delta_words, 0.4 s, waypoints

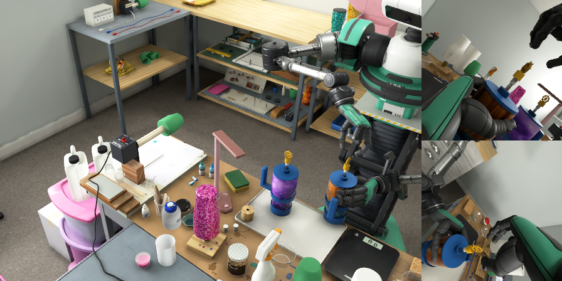R 440 746 1000, -23 90 -38, 75 -9 -66, 36, tips 15 21 124, 24 72 126, 6 72 126, -10 40 66, -21 40 59. L 428 896 991, -99 5 16, 16 23 96, 69, tips 36 -6 123, 21 -92 124, 3 -88 125, -13 -86 122, -31 -84 110. Base. Camera 1051, 0 58 81, 100 0 0

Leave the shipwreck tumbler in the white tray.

R left 35 up 35 away 51 open 52t500471500i500528500m500529500r500500500l500500500 L down 1 tipaway 0 close 15t488440481i501541495m501520497r501509499l501500500 B500500500
